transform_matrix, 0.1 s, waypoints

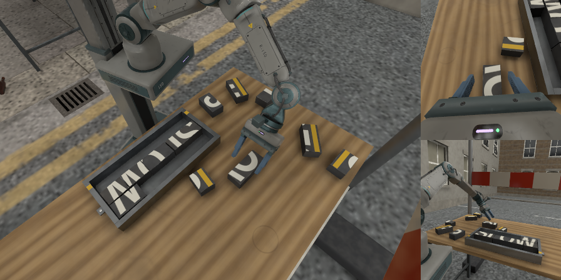R 643 -263 88, -15 -62 -77, -97 23 0, 77. Base. Camera 715 -597 698, -28 48 -83, 88 47 -2
matrix: -0.177 -0.972 -0.153 0.643 -0.747 0.234 -0.623 -0.263 0.641 0.004 -0.768 0.088; gripper: 0.077
base: 0.000 0.000 0.000

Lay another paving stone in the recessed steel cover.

matrix: -0.206 -0.962 -0.178 0.645 -0.740 0.273 -0.615 -0.251 0.640 0.005 -0.768 0.071
